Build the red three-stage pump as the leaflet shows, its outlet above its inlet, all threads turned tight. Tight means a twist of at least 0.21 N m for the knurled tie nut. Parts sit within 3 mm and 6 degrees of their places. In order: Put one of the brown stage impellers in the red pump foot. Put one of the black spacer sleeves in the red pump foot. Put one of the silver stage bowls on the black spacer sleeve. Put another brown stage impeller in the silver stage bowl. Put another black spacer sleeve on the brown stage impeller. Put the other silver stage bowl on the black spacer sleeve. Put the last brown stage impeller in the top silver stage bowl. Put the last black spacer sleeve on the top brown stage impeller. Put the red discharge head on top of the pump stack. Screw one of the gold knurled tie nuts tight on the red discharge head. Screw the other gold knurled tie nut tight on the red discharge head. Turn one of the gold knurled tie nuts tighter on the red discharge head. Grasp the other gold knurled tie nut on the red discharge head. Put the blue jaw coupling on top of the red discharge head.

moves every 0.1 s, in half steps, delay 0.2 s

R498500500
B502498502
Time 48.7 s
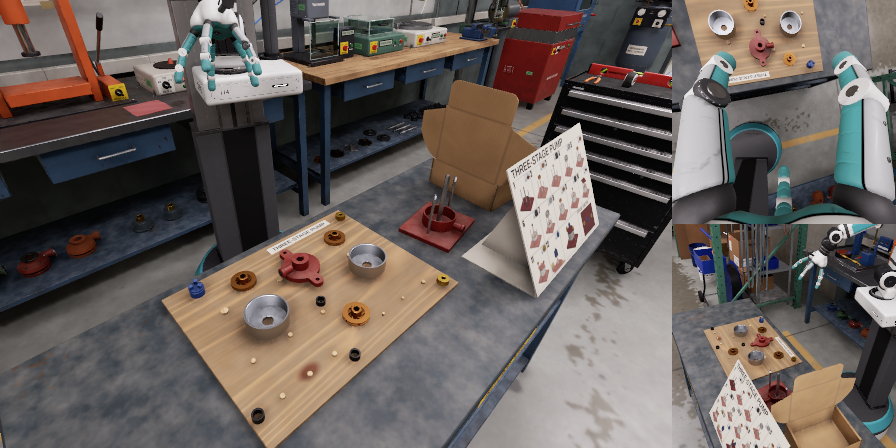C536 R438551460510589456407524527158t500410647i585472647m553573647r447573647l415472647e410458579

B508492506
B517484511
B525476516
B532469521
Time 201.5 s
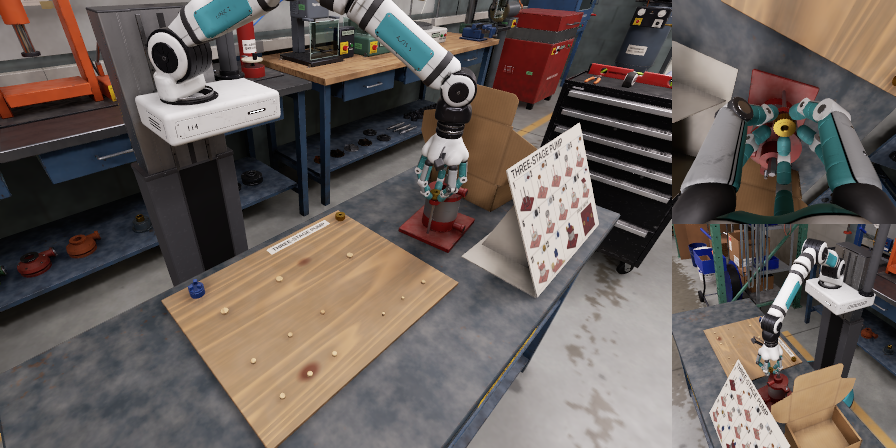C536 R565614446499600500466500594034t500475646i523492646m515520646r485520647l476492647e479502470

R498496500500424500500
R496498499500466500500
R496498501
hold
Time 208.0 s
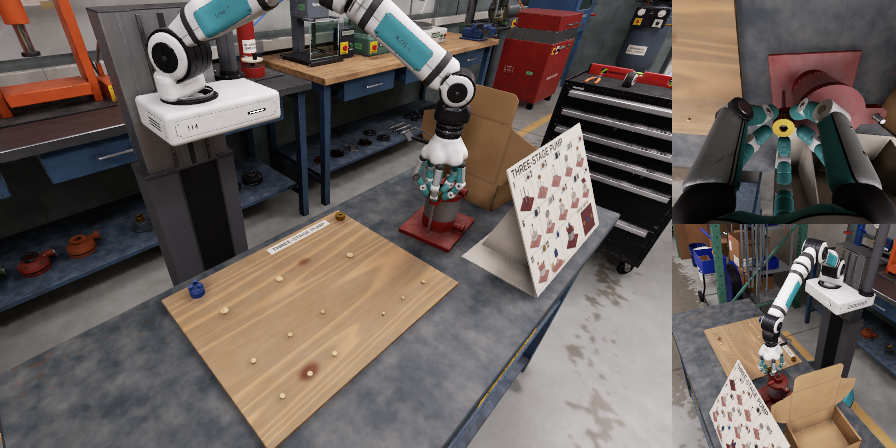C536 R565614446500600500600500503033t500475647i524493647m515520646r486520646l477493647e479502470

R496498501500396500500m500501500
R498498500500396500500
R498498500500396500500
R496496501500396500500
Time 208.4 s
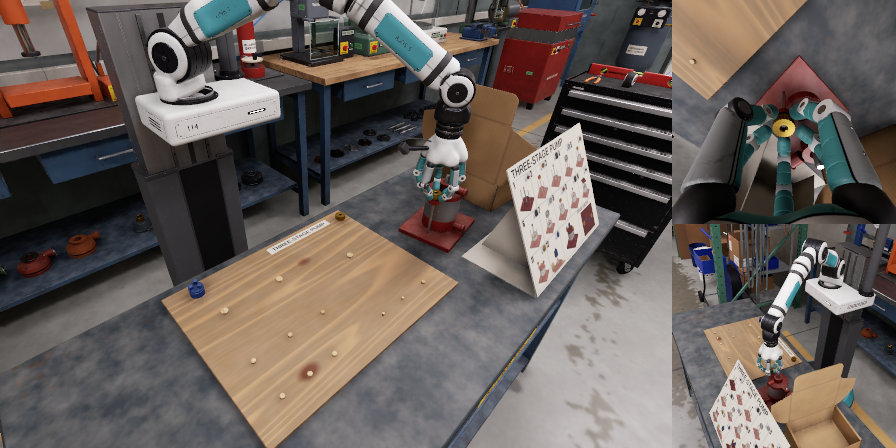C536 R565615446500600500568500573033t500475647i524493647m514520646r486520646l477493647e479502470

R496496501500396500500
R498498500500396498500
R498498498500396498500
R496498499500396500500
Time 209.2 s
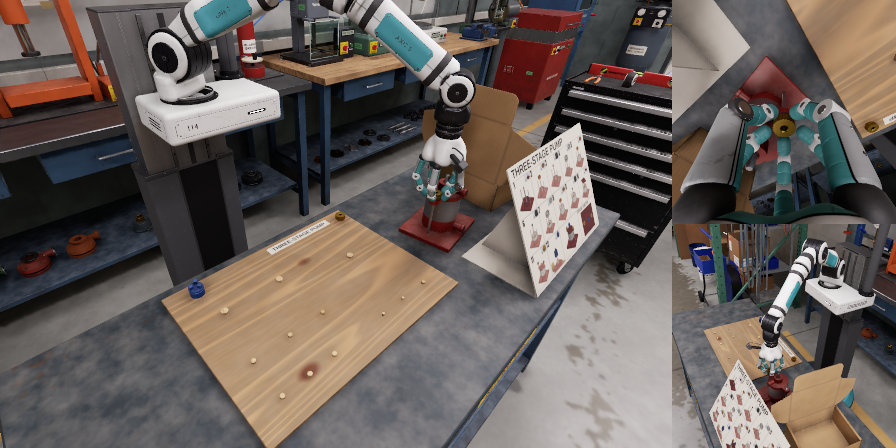C536 R565615447500600500425500567033t500475647i524493647m514520646r486520646l477493647e479502470

hold
R496498501
Ri499500500
Rt500504500i496501500m498497500r502498500l503501500
R496498501502502498500t500505500i495502500m498496500r502497500l504501500
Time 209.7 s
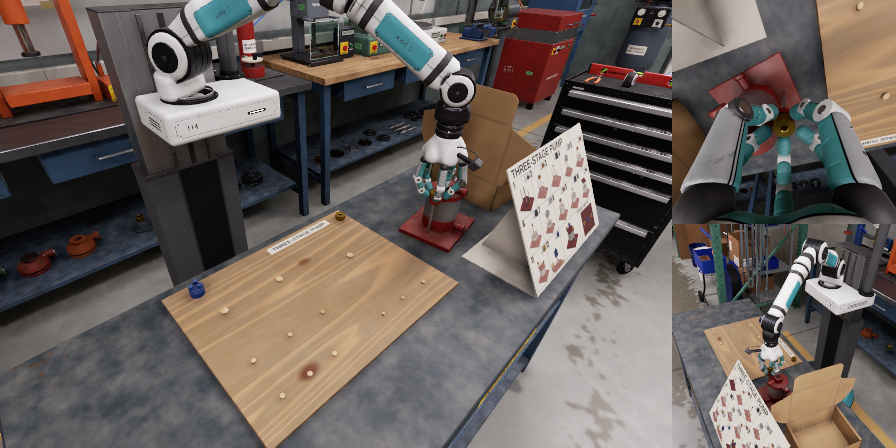C536 R565614446500600500411500546033t500475647i524493647m514520646r486520646l477493646e479502470

Rt500505500i495502500m498496500r502496500l505501500
R496498499500504500500t500505500i499500500m497496500r502496500l505501500
R498498500500530500500t500500499m497496500r503496500l505502500
R496500501500570500500t500502499i497501498m499499499r501499499l502501499
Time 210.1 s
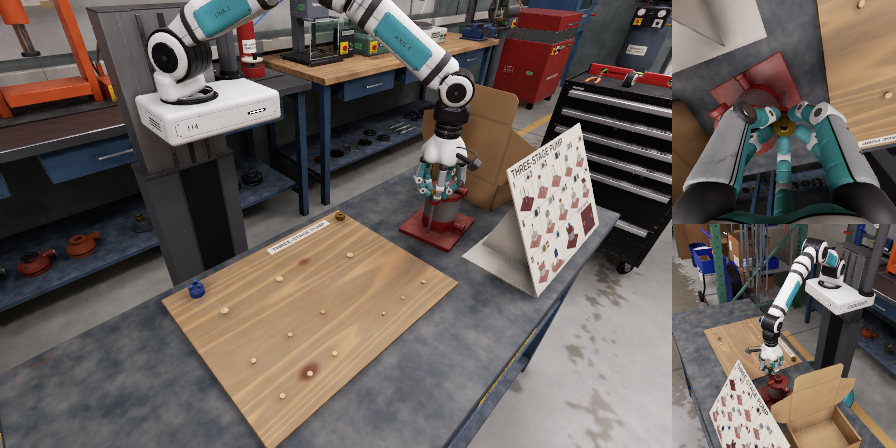C536 R565615446500600500412500547026t500479647i520493647m513517647r488517646l480494647e479502470

R496500501500596500500t500507496i489504495m495493495r504494496l508502495
R498498500500604500500t500513494i483507491m491488491r507489492l515504491
R496498501500604500500t500515492i481508489m489486490r510486490l518505489
R496498501500604500500t500514493r509486491
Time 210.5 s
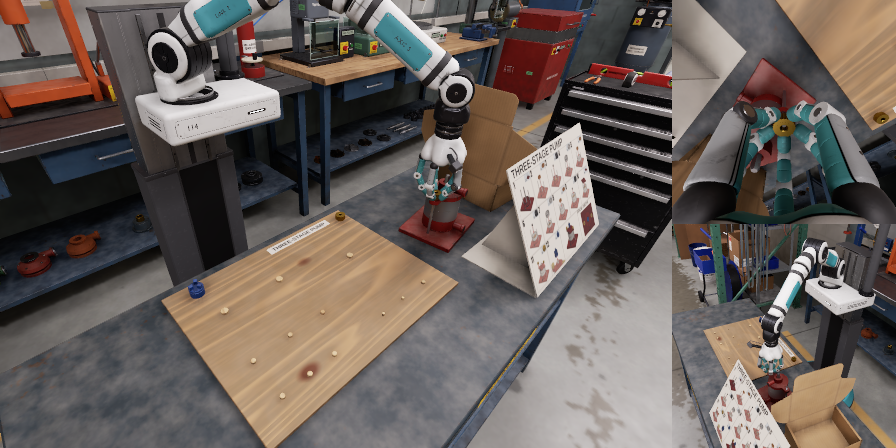C536 R565615447500600500450500587023t500480647i519493647m512516646r489515646l482494646e479502470

R496496501500604500500l518504490
R496496501500604500500m491485491
R496496501500604500500
R496496501500604500500
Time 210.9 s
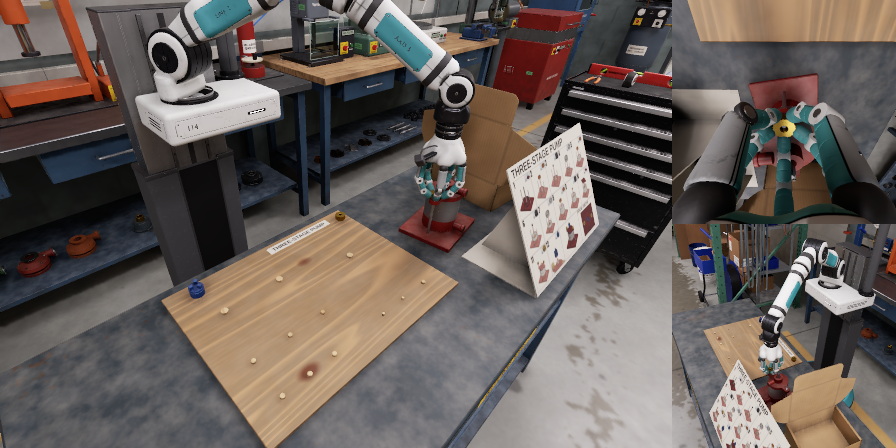C536 R565615446500600500527500596021t500481646i518494646m511516646r489515646l482495646e479502470

R496496501500604500500
R496496501500604500500
R497496503500604500500
R497496503500604500500
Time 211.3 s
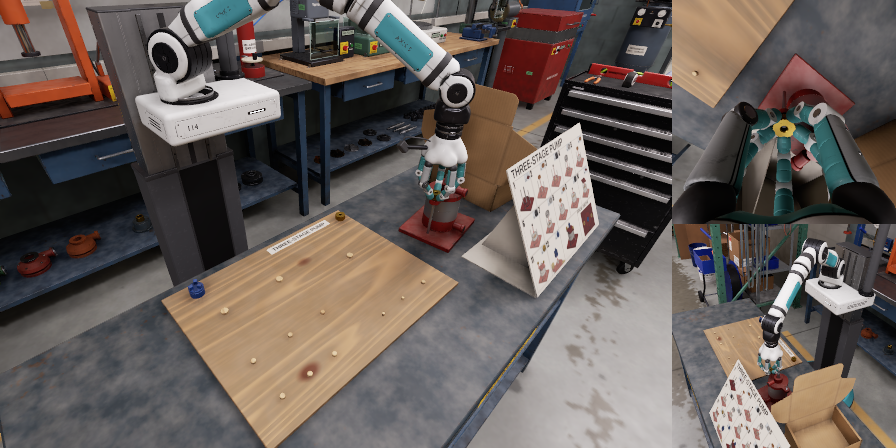C536 R565615446500600499588501548021t500481646i518494646m511516646r489515646l482495646e479502470

R496496501500604500500
R496496501500604500500
R496496501500604500500
R497496503500604500500
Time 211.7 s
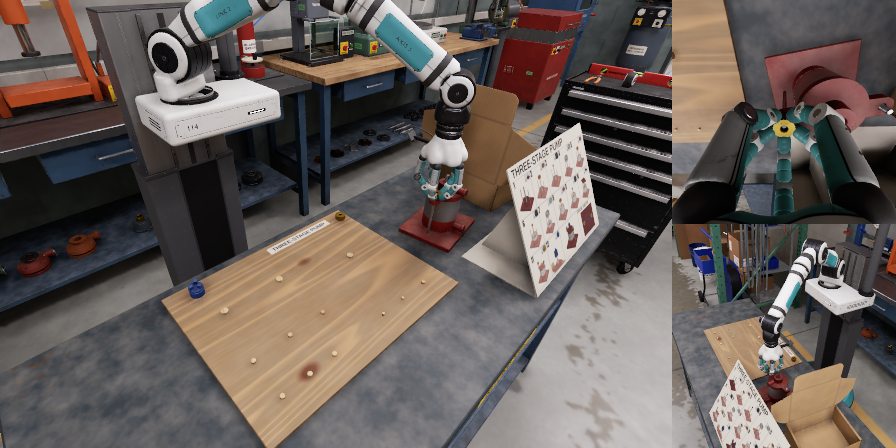C536 R565615446499600499596501470022t500481646i518494646m511516646r489515646l482495646e479502470

R498498502500602498500
R498498500500602498500i483508490m491484490r509485490l518503490
R498496500502604500500
R498496500502604500500
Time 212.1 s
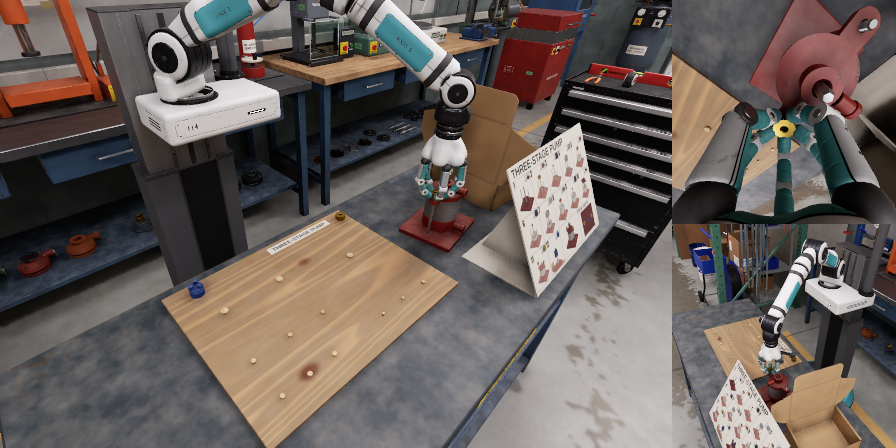C536 R565615446499600500546500411022t500482646i518494646m511516646r489515646l482495646e479502470

R498498500500604500500
R497496503500604500500
R497496503500604500500
R498498500500604500500
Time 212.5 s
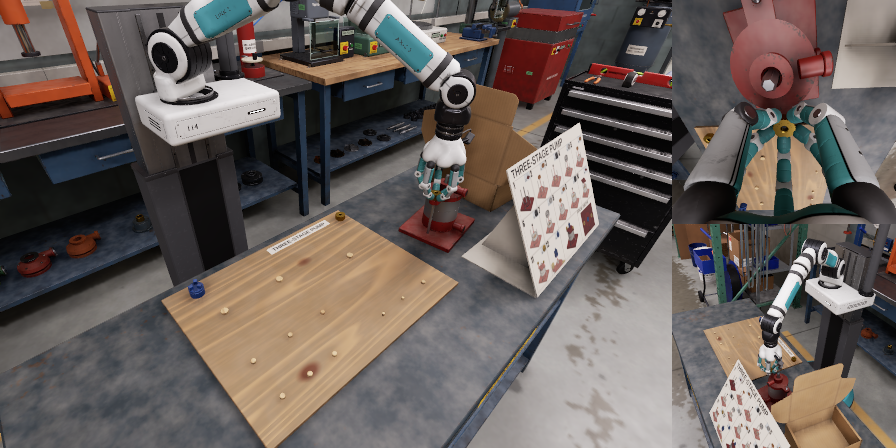C536 R565615446499600501469501405022t500481646i518494646m511516646r489515646l482494646e479503470

R498496500500604500500
R496496501498604500500
R496498501498604500500t500512494m492483490
R496496501500590498500
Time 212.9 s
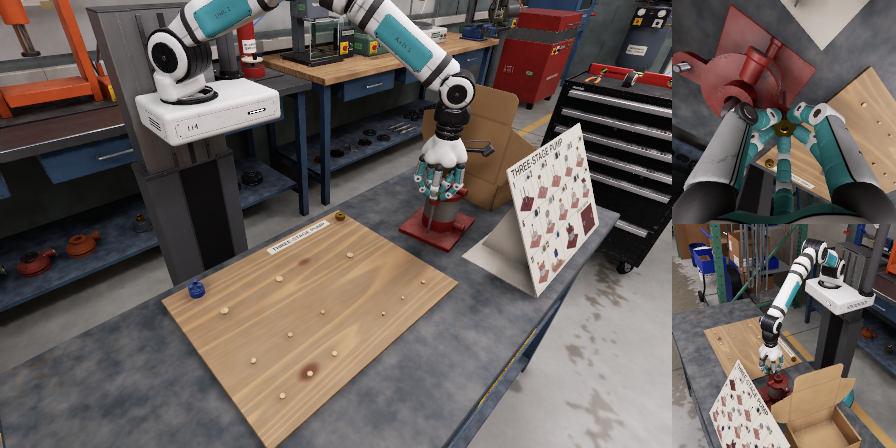C536 R565615446500600501410500456022t500481646i518494646m511516646r489515646l482494646e479502470

R496496501500550498500
R498496500500516500500
hold
hold
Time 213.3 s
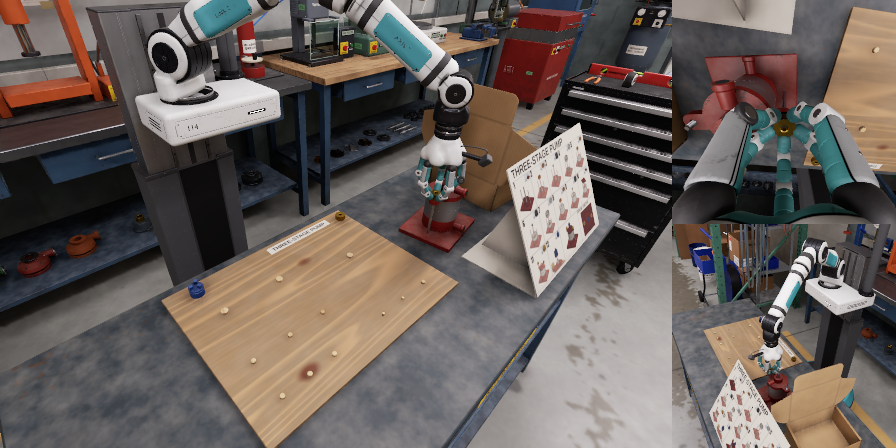C536 R565615447501600500400501507021t500481647i519494647m511515646r489515646l482494646e479502470

Rt500509496i488505494m494489494r506490494l512502494
R498496500500502500500t500502499i497501499m499497499r501498499l503501499
Rt500499500i501500500m501500500r500501500l499500500
hold
Rt500499499i500500499m500500499r499500499l500499499
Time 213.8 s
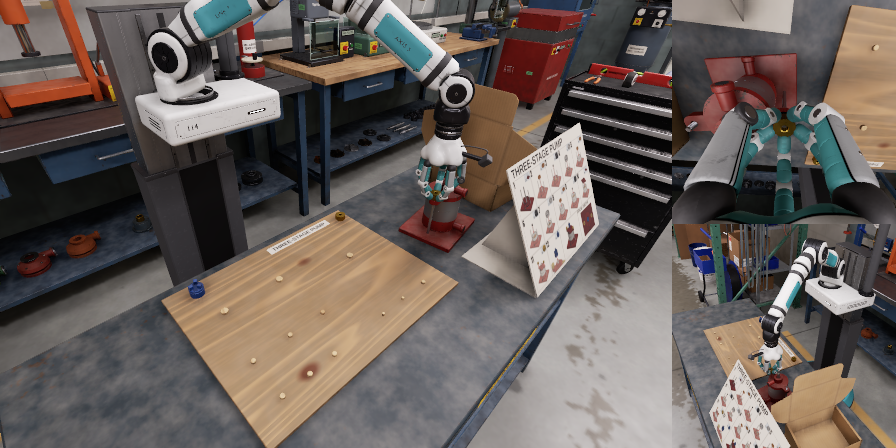C536 R565615447500600500400500508023t500480647i519493647m512516647r489516646l481494647e479502470

Ri500500499m500500499l499499499
Rt500496500i503499500m502502500r498502500l497498500
Rt500496500i505499499m503504499r497504500l496498500
Ri504499500m503503500r497504501
R496484501t500498500m502503500l497499500
R496462501t500495501i504499501m503504501r496505501l494498501
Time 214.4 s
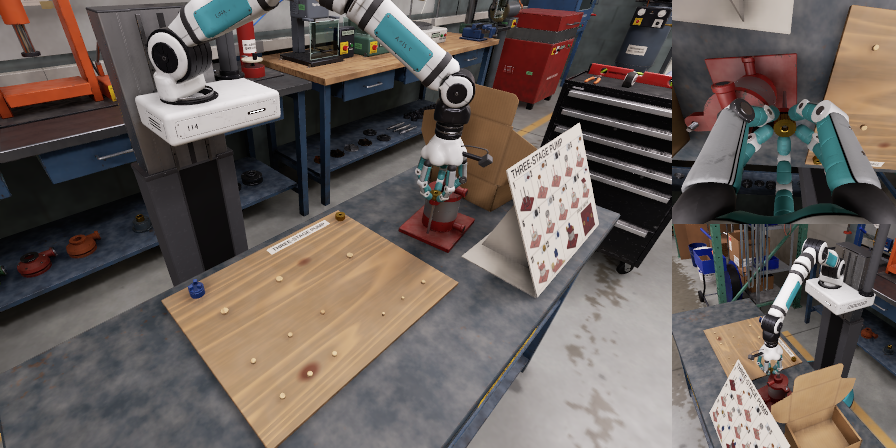C536 R565615447500600500400500508031t500476647i523492647m514519646r487519646l478492646e479502470

R488448503499482494500t500492500i507498500m504506500r495507500l492498500
R477446505495452487500t500491500i508497500m505507500r495507500l491498500
R467458508489430480500
R463480509484418475500
